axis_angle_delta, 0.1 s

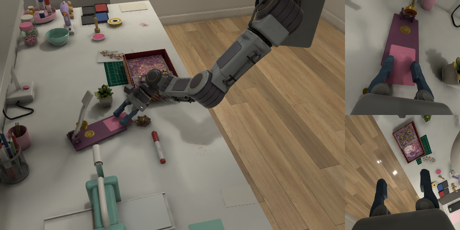R 334 -141 489, 11 19 -98, 96 22 16, 72. L 492 248 30, 60 55 -58, 68 -74 0, 36. Base. Camera 151 1044 775, 15 -74 -66, -98 -19 0

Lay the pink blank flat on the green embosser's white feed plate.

right position: -0.1 -0.1 0.0; rotation: -0.80 0.42 0.43 0.1
left position: -0.1 -0.1 0.6; rotation: -0.83 0.56 0.00 0.7; gripper: 7.2
base: 0.0 0.0 0.0
